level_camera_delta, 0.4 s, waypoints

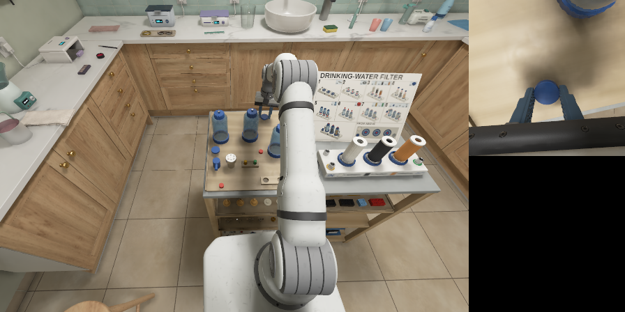R 152 668 766, 0 100 0, -99 0 16, 36. Base. Camera 703, 0 80 61, 100 0 0

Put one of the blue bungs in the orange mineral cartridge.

R584394455500500500491 B500500500
